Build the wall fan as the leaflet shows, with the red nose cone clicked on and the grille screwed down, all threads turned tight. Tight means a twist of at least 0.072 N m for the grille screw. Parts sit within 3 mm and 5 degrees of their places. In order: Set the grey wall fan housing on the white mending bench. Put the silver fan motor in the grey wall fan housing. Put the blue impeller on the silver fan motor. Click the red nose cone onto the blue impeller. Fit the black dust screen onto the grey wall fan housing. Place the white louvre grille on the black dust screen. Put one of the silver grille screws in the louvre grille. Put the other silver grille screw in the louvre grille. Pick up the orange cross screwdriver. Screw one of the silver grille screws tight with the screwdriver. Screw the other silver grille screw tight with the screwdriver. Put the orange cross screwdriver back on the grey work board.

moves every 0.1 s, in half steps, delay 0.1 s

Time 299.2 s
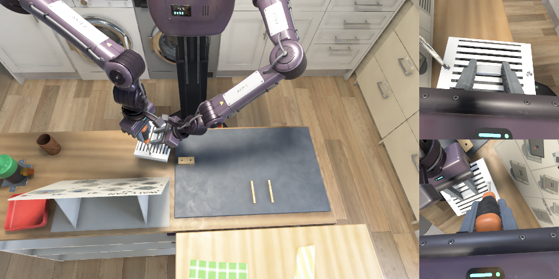C561 R455689359500600500473500404029e399587396 L456723375424564511515500599039e565632393

R502498504500404500500e504504496
R500506503501442501500
R500512503500488500500
R501508501500540500500
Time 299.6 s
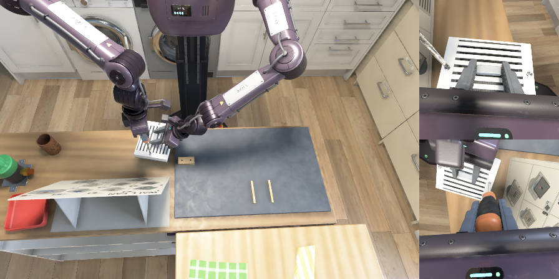C561 R455690359500600500527500404029e399588396 L456723375424564511515500599039e564632393

R501502501500584500500
R500502500500602500500
R500502500500604500500
R499502501500606500500e497514497
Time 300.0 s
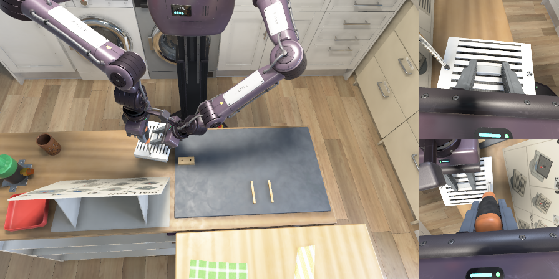C561 R455690359500600500477500403029e398591395 L456723375424564511515500599039e564632393

R499502501500606500500
R499502501500606500500
R499502501500606500500e494518497
R497502503500606500500
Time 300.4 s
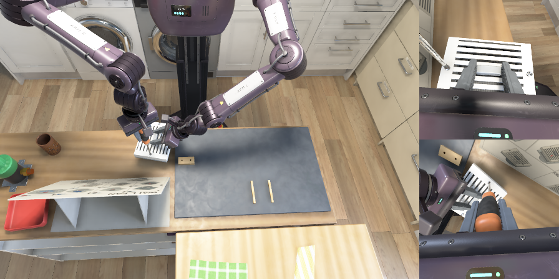C561 R455691358500600500414500449029e396595395 L456723375424564511515500599039e565632393

R497502503500606500500e501500499
R497502503500606500500
R499502504500606500500e503506497
R499502504500604500500e504496498
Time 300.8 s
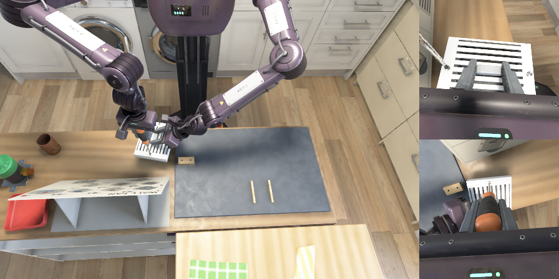C561 R454691358500600500404500526029e395596395 L456723375424564511515500599039e564632393

R499502504500604500500e504496498
R499502504501604501500
R499502504503604500500e507500496
R500502506500604500500
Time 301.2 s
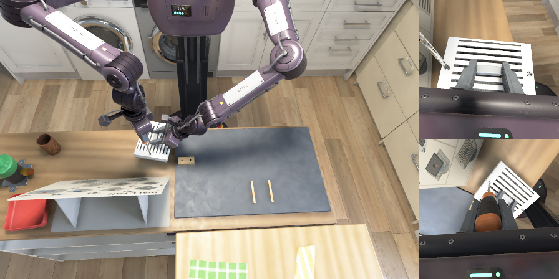C561 R454691359500600500460500592029e395596396 L456723375424564511515500599039e564632393

R502502507500604500500e504508496
R502502504500604500500e510496495
R502502504501604499500
R502502504501604499500e504510496
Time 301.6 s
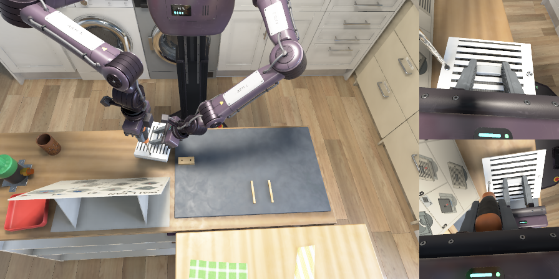C561 R454691359500600499538501592029e395596396 L456723375424564511515500599039e564632393

R502502504501604499500e506498497
R503502506500604500500e506496497
R504502504500596500500
R503502503501560501500
